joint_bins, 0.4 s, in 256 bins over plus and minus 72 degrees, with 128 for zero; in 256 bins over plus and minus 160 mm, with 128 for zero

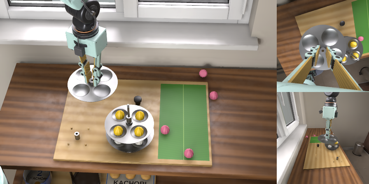R joints 37 28 127 2 25 -16, 504 -348 262, 1 1 -100, -38 -92 -1, 25. Torso joints 228. Base. Camera -663 -647 1509, 66 7 -75, 8 -100 -2

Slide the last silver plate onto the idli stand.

130 127 127 128 130 127 21 128 128 128 128
